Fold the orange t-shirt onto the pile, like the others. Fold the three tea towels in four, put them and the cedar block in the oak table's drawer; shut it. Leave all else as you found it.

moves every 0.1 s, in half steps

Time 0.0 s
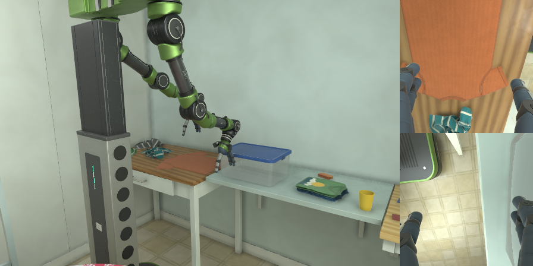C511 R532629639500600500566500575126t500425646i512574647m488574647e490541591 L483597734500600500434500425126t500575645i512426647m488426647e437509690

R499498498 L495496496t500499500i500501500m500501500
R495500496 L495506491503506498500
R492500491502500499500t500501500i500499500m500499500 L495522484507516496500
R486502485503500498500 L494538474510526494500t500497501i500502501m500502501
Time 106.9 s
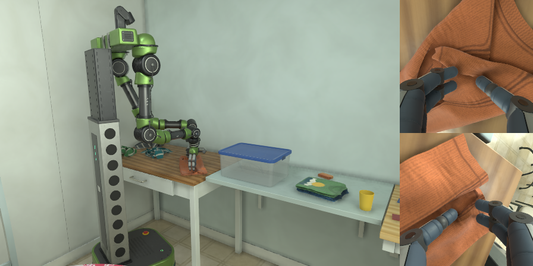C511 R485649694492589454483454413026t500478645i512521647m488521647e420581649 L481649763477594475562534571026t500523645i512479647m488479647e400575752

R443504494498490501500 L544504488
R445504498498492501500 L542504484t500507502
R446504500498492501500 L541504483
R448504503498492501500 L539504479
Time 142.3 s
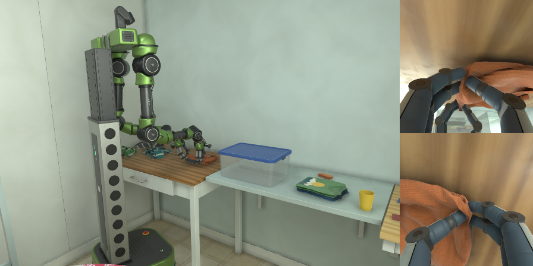C511 R500645730505599510457511410000t500493641i512510644m488510644e424581652 L473645750542587473558496581000t500508643i512490645m488491646e354580746

R507452508495504503500i500482491 L504454507
R509450511493502504500 L505452509495502503500
R511446514493500504500 L510446513
R514440520493500504500 L513442518i500508497
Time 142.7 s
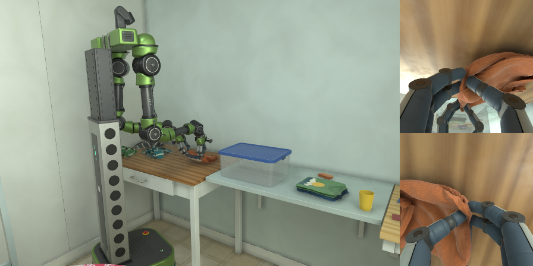C511 R501637732503600506456507410000t500493641i512510644m488510644e427581654 L474637751540586470559500581000t500508643i512491645m488491646e355580746

R518436522493500504500 L518438522
R520434525492500502500 L519436524
R521434527492500502500 L523434526
R521436527492500502500 L523434526
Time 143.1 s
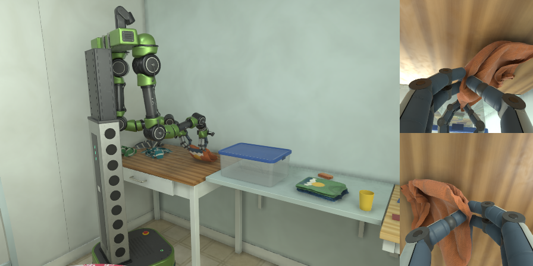C511 R505627736501600502456502410000t500493641i512510644m488510644e433581660 L478626755540586470559500580000t500508643i512491645m488491646e358581746

R517448520495500503500 L516448523
R510466513 L510466513
hold
hold
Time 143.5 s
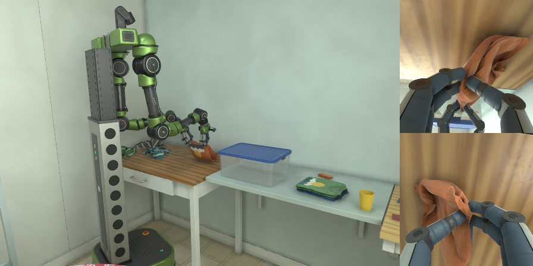C511 R507621738500600500456500410000t500493641i512510644m488510644e437580664 L480621758540586470559500580000t500508643i512491645m488491646e362581746

L497498499
hold
hold
hold
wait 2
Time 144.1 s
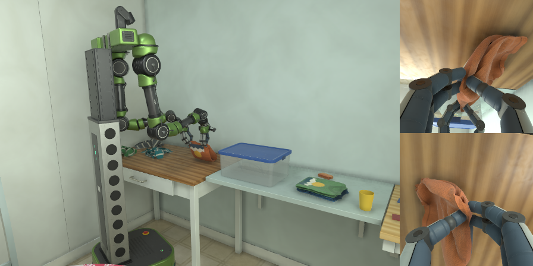C511 R507621738500600500456500410000t500493641i512510644m488510644e437580664 L480621758540586470559500580000t500508643i512491645m488491646e362581746

hold
R507482512 L507480512
R516464523 L514464524
R524450532 L521448534
R525448530 L522446536
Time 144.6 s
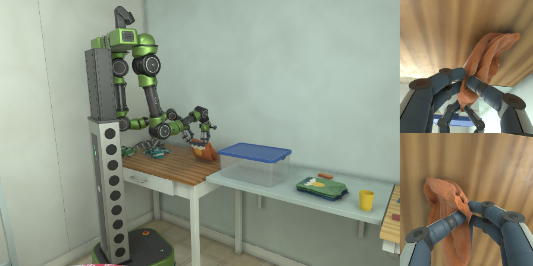C511 R509617741500600500456500410000t500493641i512510644m488510644e440579667 L481617761541586470559500580000t500508643i512491645m488491646e365581746

R524446528 L518446534
R519446524 L515446528
R514446520 L512448523
R510446517 L509448518
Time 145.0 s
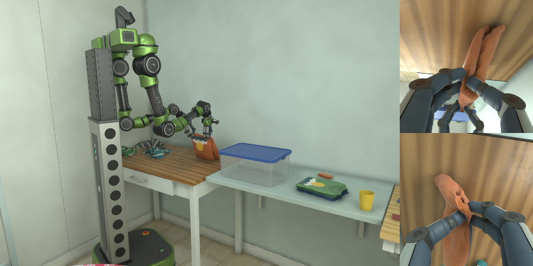C511 R513609745500600500456500410000t500493641i512510644m488510644e445578672 L485608766540586470559500581000t500508643i512491645m488491646e370581748

R507448512 L505448513
R505448509 L503448510
R502450503 L503450505
R500450500 L500452500
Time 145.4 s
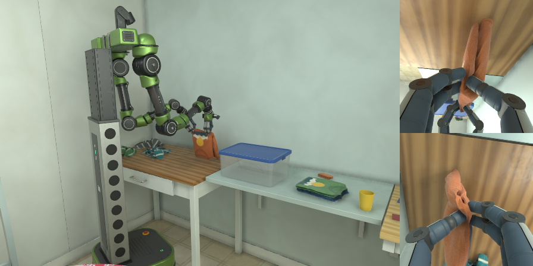C511 R514600747500600500456500410000t500493641i512510644m488510644e448576675 L486600768541586470559500581000t500508643i512491645m488491646e374581749

R498452497 L496452498
R495452496 L494452494
R493454492 L493454492
R490456492 L492456491
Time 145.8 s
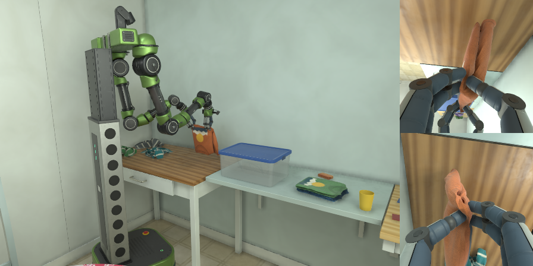C511 R513593747500600500456500410000t500493641i512510644m488510644e450575677 L485592768541586470559500581000t500508643i512491645m488491646e376580749

R493470492 L493468492
R494482494
hold
hold
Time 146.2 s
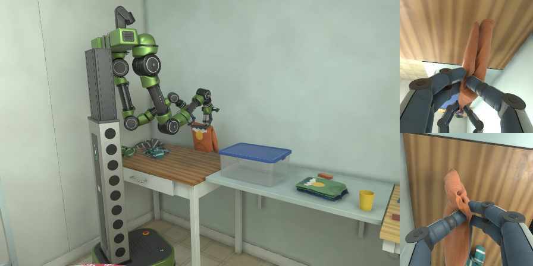C511 R513589746500600500456500410000t500493641i512510644m488510644e451575677 L485588767540587470559500581000t500508643i512491645m488491646e378580750

L497498499
hold
hold
hold
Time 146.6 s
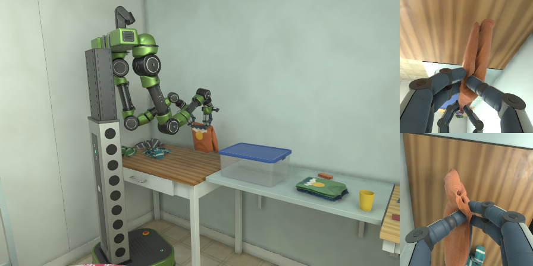C511 R513589746500600500456500410000t500493641i512510644m488510644e451575677 L485588767540586470559500580000t500508643i512491645m488491646e378580750

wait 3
R499494498 L499494498
R499484498e501484502 L499484498e503486501
R499468498e501468502 L499468498e503468501
R497450499e501452502 L497450499e503452501
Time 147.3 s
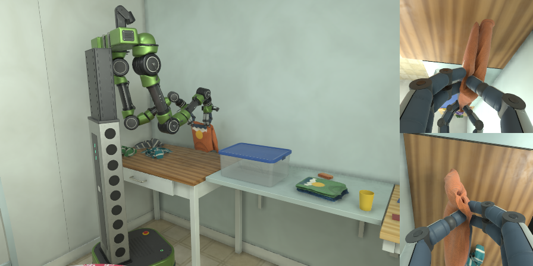C511 R513588746500600500456500410000t500493641i512510644m488510644e451573678 L485587767540586470559500581000t500508643i512491645m488491646e378579750

R497436499e505444504 L497436499e505446501
R497432499e505442504 L497434499e508444502
R499436498e505442504 L497438499e505444501
R500440500e504444502 L497440499e505444501
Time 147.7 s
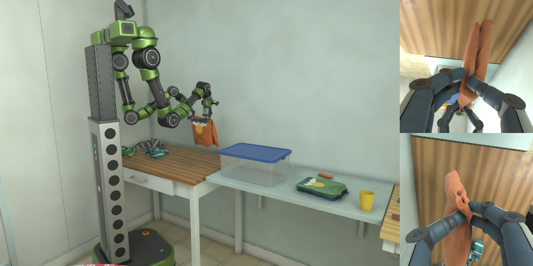C511 R513577746500600500456500410000t500493641i512510644m488510644e451564678 L485576767540587470559500581000t500508643i512491645m488491646e378570750

R499444498e501444502 L497444499e503446501
R497444499e501446502 L499444498e503446501
R497444499e501446502 L499446498i500507497e503446501
R497446499e501446502 L497446499e503446501
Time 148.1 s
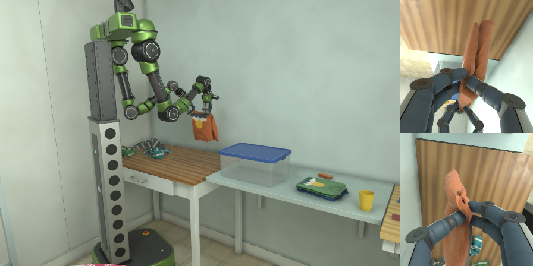C511 R513567746500600500456500410000t500493641i512510644m488510644e451555678 L485567767540587470559500581000t500508643i512492645m488491646e379561750

R497448499e501446502 L497448499e500446500
R499450498e500446500 L497450499e500446500
R499458498e496448498 L497458499e497446499
R499470498e498460497 L499470498e497460499
